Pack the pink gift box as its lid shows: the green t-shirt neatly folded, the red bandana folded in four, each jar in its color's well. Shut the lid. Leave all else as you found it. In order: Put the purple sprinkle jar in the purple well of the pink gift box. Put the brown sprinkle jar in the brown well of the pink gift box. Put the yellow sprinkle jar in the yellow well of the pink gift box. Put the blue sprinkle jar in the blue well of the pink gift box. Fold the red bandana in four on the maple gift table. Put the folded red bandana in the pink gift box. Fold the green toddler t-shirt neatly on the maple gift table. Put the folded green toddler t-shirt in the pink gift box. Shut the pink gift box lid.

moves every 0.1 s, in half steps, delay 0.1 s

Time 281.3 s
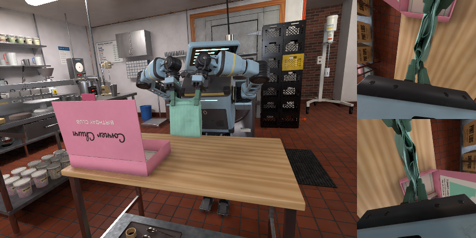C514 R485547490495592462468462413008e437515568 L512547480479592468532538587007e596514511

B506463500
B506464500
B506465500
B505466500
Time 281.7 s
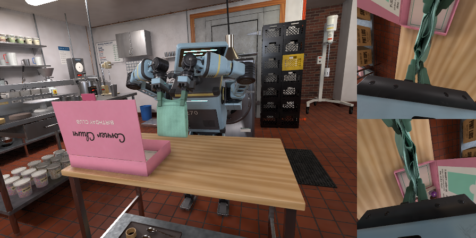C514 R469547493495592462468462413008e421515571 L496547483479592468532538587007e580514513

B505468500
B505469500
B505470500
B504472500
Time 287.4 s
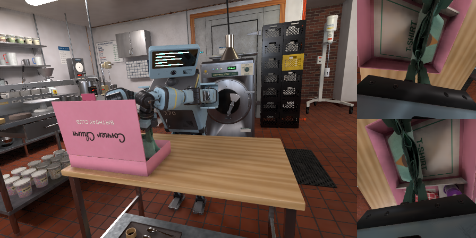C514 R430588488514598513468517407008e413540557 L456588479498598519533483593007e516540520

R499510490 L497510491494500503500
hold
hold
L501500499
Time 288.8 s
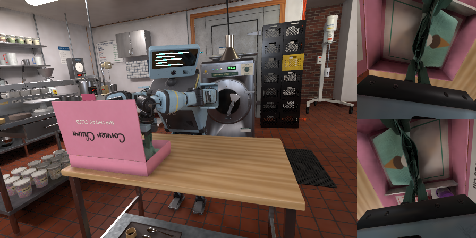C514 R428594483510599501467505406008e408543559 L455594474494600507533495594007e519543518

R495528480490500504500e497506503 L493528482489500506500
R493528482490500504500 L496526482490500504500
R495526483490500504500 L495526483490500504500
R493528484491500503500 L493528484491500503500
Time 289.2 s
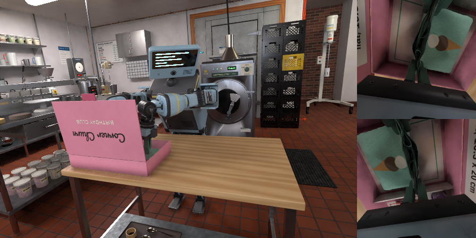C514 R427600479507600493467496406008e407545559 L453600470491600499534504594007e520544517

R494526486493500501500 L494526486493498501500
R496522487493500501500 L496522487493500501500
R497518491494500503500 L497518491494500503500
R497514494 L499516493
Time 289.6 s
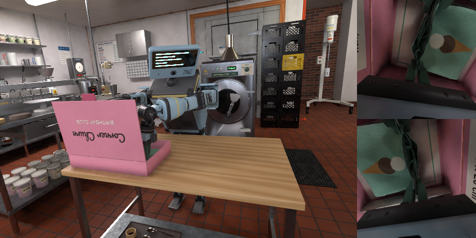C514 R426605477505599488467491406008e407547559 L452605467489599494533509594007e520547517

R499510496 L499510496499500501500
hold
hold
hold
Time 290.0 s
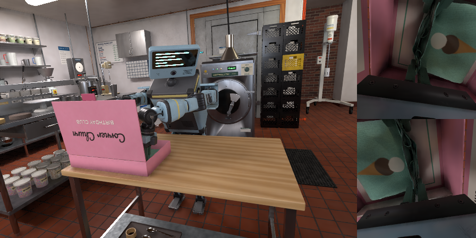C514 R426606476505599488467490406008e407548558 L452606467488599493533510594007e520548517

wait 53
R500504500 L500504500
R500508503 L500508503
R500510503 L501510504
R501512504 L503512503
R501512504 L503512503
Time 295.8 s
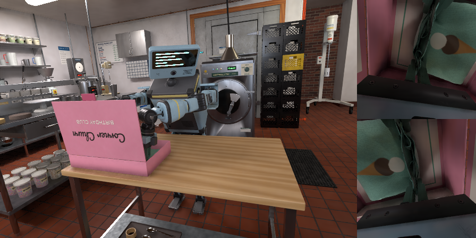C514 R426607476505599487467490406008e406549559 L452608467488599493533510594007e521548517

R500512503500500500500 L503510503
R500510503
L501508501
hold
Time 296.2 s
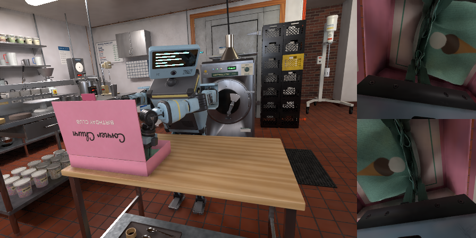C514 R426608477505599487467489406008e405549559 L452608468488599493533511594007e522549516

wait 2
R501506504503500500500 L501506501
R503504506504500499500 L501506504503500497500
R503504509507500499500 L503506509507500496500
R504506510507500499500 L504506510509500497500
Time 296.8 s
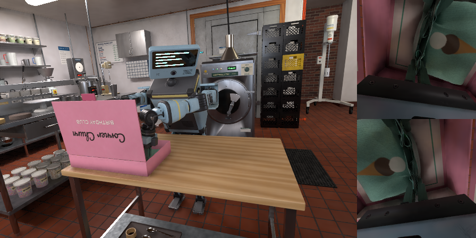C514 R426608477506599488467491406008e405549559 L452608468488599494533510594007e521549517

R506506511509500497500 L506506511509500497500
R504506513509500497500 L506506514507500496500
R504506513507498499500 L504506513507500496500
R503506511506500500500 L504506510506500497500
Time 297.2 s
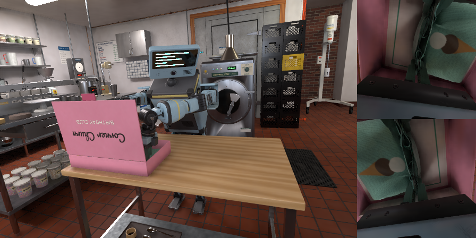C514 R427608480507599493467496406008e406549559 L453608470490600499533504594007e521549517

R503506506504500499500 L503506506504500499500
L503506503
hold
hold
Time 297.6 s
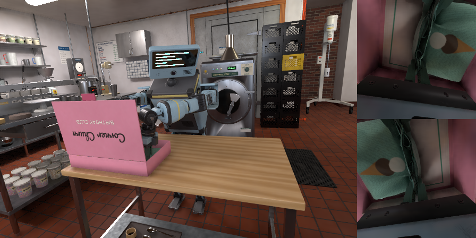C514 R427608480508600494467497406008e406549559 L454608471491600501533502594007e521549517

R500504500501500501503 L500504497500500500504
R499500496497500503514 L499500493497500500515
R497496491494500503500 L497498491494500500500
R494492489491500503513 L497492489491500503513
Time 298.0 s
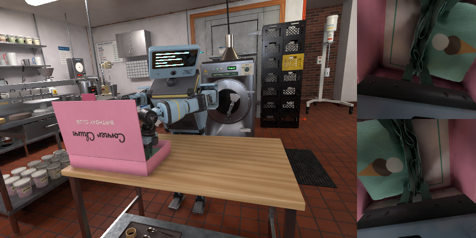C514 R427608480507600493467496406022e406549559 L453608470491600499533504594022e521549517

R496492487490500504500 L496490487489500506500
R494490486486500506513 L496490484486500506513e517484495
R496490484483500505500 L494490486483500505500
R494488486482500507512 L494490486480500505512
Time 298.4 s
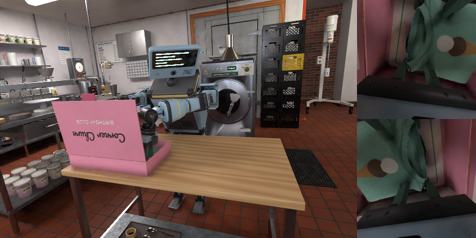C514 R426606477504599484467486407048e402547560 L453606467487599490533514593048e525546516

R494488486479500507500e472478514 L494490486479500507500
R494488486477500508512e472480514 L496486484477500508512
R494488489479500507500e476486510 L496488487480500508500
R497492491483500505500 L496492490484500507500
